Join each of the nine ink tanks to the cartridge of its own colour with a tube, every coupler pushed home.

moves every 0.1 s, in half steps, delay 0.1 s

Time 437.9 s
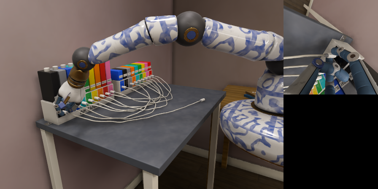C518 R425571431453582532431443545019t500528601i512502647m488502647e533501405

hold
R495500502
R492500503
R491500505
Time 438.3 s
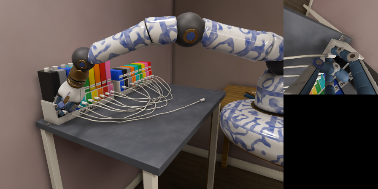C518 R424571431453582532431443545019t500528600i512501647m488501647e533503406

R491498507
hold
hold
hold
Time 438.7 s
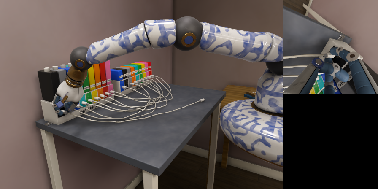C518 R423571432453582532431443545019t500528600i512500647m488500647e532504407

Rt500501501i507504499m493504499
Rt500500499
Ri507504499m493504499
Ri508507501m492507501
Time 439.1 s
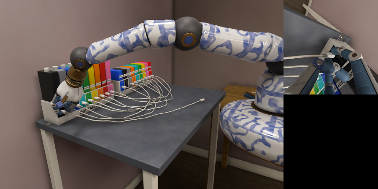C518 R423571432453582532431443545024t500528601i516503646m484502645e532504407

Ri504506501m497507501
Rt500500501i501505501m500506501
Ri498504500
Rt500500502i497505501m503504501
